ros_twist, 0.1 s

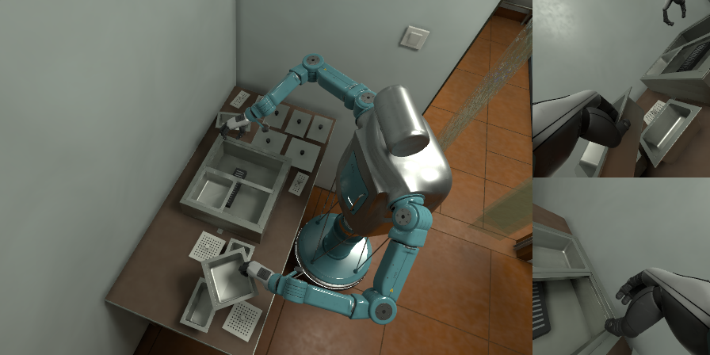R 580 -334 207, 21 0 -98, 98 0 21, 39, tips 15 20 124, 21 74 126, 4 74 125. L 587 271 191, 35 -20 -92, -70 59 -39, 0, tips 26 -54 115, 17 -60 123, 4 -48 116. Base. Camera 663 600 1426, -14 -50 -86, -98 16 7

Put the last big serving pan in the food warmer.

right_twist: {linear: {x: 0.000, y: 0.000, z: 0.000}, angular: {x: 0.00, y: 0.00, z: 0.00}}
right_gripper: {position: 0.039}
right_thumb: {thumb_x: 0.000, thumb_y: 0.000, thumb_z: 0.000}
right_index: {index_x: 0.000, index_y: 0.000, index_z: 0.000}
right_middle: {middle_x: 0.000, middle_y: 0.000, middle_z: 0.000}
left_twist: {linear: {x: -0.075, y: -0.211, z: 0.016}, angular: {x: 0.09, y: -0.05, z: -0.54}}
left_gripper: {position: 0.000}
left_thumb: {thumb_x: 0.000, thumb_y: 0.000, thumb_z: 0.000}
left_index: {index_x: 0.000, index_y: 0.000, index_z: 0.000}
left_middle: {middle_x: 0.000, middle_y: 0.000, middle_z: 0.000}
cmd_vel: {linear: {x: 0.000, y: 0.000}, angular: {z: 0.00}}
